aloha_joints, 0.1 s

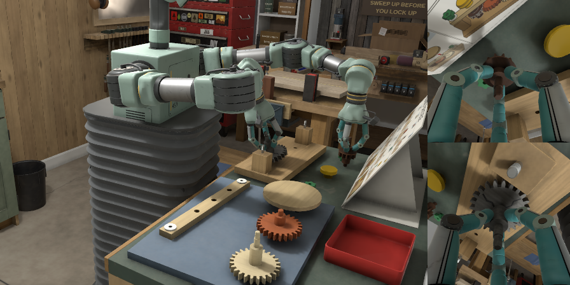R joints 99 18 -91 127 -132 96 94, 404 24 91, 29 22 -93, -94 23 -24, 19, tips 0 -17 145, 15 9 145, -16 9 145. L joints 101 20 -107 60 -105 101 -96, 633 174 74, 0 0 -100, -20 -98 0, 19, tips 0 18 145, 15 -8 146, -16 -8 145. Torso joints 331. Base. Camera 732 -1208 565, -36 86 -35, 92 40 4
[1.766, 0.355, -1.874, 1.039, -1.840, 1.759, -1.678, 0.14, 0.000, 0.018, 0.145, 0.015, -0.008, 0.146, -0.016, -0.008, 0.145, 1.723, 0.310, -1.592, 2.220, -2.304, 1.674, 1.645, 0.13, 0.000, -0.017, 0.145, 0.015, 0.009, 0.145, -0.016, 0.009, 0.145, 0.331, 0.000, 0.000, 0.000]

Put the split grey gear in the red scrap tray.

[1.767, 0.355, -1.874, 1.040, -1.840, 1.759, -1.677, 0.03, -0.001, -0.004, 0.133, -0.004, 0.004, 0.134, 0.008, 0.012, 0.126, 1.733, 0.310, -1.583, 2.213, -2.290, 1.677, 1.635, 0.03, 0.000, 0.003, 0.135, -0.010, -0.006, 0.128, 0.009, -0.005, 0.128, 0.331, 0.000, 0.000, 0.000]
